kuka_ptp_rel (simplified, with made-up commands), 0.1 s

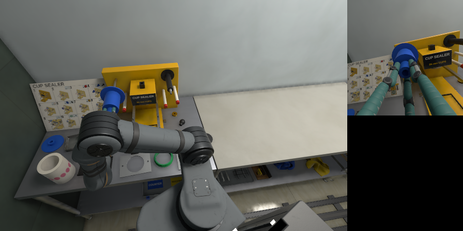R joints 25 -98 51 116 -120 111 -79, 571 135 286, 92 -39 0, -33 -79 51, 30. Torso joints 775. Base. Head -31 48. Camera 7 129 807, 57 -34 -75, -51 -86 0

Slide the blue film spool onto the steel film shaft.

PTP_REL {A1 0.61, A2 1.58, A3 0.16, A4 -0.40, A5 -1.84, A6 -0.61, A7 0.05}
GRIP(0.4)
